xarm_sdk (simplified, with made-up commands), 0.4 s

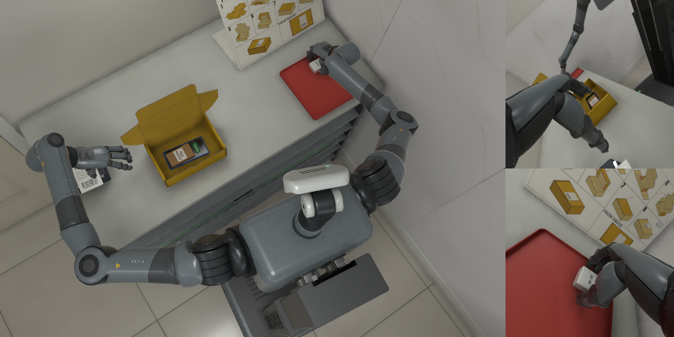R 653 -452 23, 0 0 -100, 100 8 0, 57, tips 17 10 124, 27 84 125, 6 83 125, -16 84 121. L 506 385 203, -4 -21 -98, 17 96 -21, 96, tips 17 13 122, 29 -102 125, 6 -107 125, -18 -107 121. Base. Camera -85 245 1572, 28 -18 -94, -44 -90 4
right.set_servo_cartesian([653.4, -452.5, 23.5, 179.8, 0.2, 94.6])
right.set_gripper_position(504)
right.move_thumb(16.7, 10.0, 123.7)
right.move_index(26.9, 83.6, 124.7)
right.move_middle(5.6, 83.3, 124.7)
right.move_ring(-15.9, 83.6, 121.4)
left.set_servo_cartesian([506.5, 384.5, 203.2, -167.9, -0.1, 170.1])
left.set_gripper_position(850)
left.move_thumb(16.6, 12.8, 121.9)
left.move_index(28.6, -101.8, 124.9)
left.move_middle(5.6, -106.7, 124.7)
left.move_ring(-18.0, -107.1, 120.6)
base.move(0.0, 0.0, 0.0)

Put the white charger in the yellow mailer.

right.set_servo_cartesian([653.6, -452.5, 23.4, 179.8, 0.2, 94.6])
right.set_gripper_position(387)
right.move_thumb(16.8, 16.6, 123.7)
right.move_index(26.6, 75.5, 124.7)
right.move_middle(5.6, 75.1, 124.8)
right.move_ring(-15.6, 75.3, 121.4)
left.set_servo_cartesian([506.8, 384.6, 203.0, -167.8, -0.1, 170.1])
left.set_gripper_position(845)
left.move_thumb(16.7, 12.8, 121.9)
left.move_index(28.7, -105.7, 123.4)
left.move_middle(5.6, -107.3, 123.9)
left.move_ring(-17.6, -107.1, 120.7)
